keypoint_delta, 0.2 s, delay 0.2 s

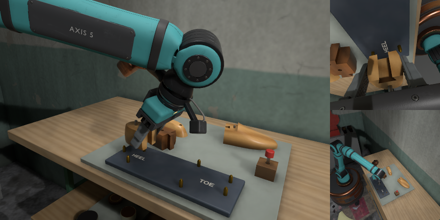R -39 233 473, -44 85 30, -56 0 -83, 55. Base. Camera 1156, 1 33 94, 100 -3 0

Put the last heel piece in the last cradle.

R498509502490501488505501502 B500500500
